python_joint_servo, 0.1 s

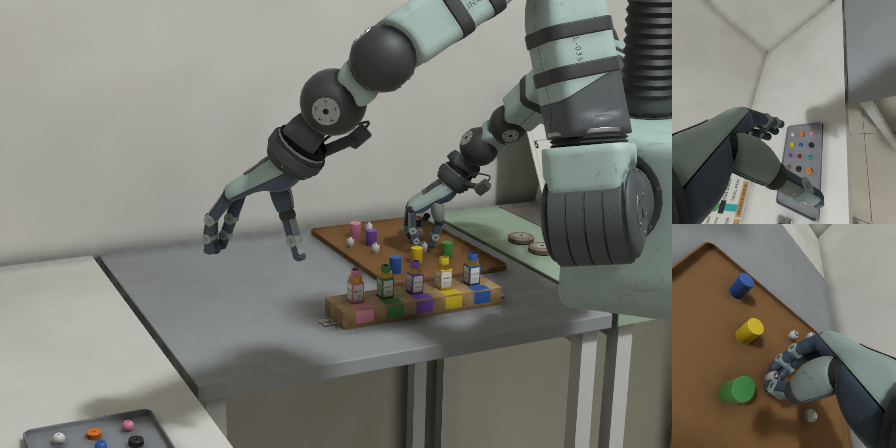R joints 135 56 -12 83 -11 -24 -73, 486 -497 824, 0 -1 -100, 92 39 -1, 9, tips 13 27 105, 20 49 106, 5 49 106, -8 34 56. L joints 170 -13 -36 129 -34 -11 -11, 433 287 1053, 0 0 -100, -100 0 0, 81, tips 13 10 103, 18 -89 104, 3 -89 105, -11 -90 102. Torso joints 679. Base. Camera -109 1373 1444, 36 -89 -29, -92 -38 0
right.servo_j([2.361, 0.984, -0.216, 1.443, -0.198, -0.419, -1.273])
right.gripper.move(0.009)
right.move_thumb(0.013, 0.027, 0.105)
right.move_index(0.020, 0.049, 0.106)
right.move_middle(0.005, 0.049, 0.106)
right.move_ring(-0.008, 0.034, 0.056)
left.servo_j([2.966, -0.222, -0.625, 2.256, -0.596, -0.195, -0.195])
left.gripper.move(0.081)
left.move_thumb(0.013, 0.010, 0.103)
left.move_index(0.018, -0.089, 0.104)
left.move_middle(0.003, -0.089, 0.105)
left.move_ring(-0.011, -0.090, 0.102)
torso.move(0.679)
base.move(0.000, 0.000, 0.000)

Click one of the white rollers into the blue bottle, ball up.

right.servo_j([2.397, 0.975, -0.236, 1.455, -0.190, -0.429, -1.268])
right.gripper.move(0.000)
right.move_thumb(0.014, 0.038, 0.101)
right.move_index(0.019, 0.045, 0.104)
right.move_middle(0.005, 0.046, 0.104)
right.move_ring(-0.008, 0.034, 0.053)
